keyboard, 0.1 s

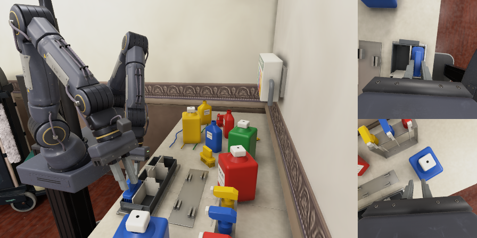R -143 342 464, 30 93 -22, -60 0 -80, 20. L -194 483 678, -10 94 -32, -96 -1 27, 17. Base. Camera 593, -2 35 94, 100 4 0

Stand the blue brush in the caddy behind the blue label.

L> f2 x17
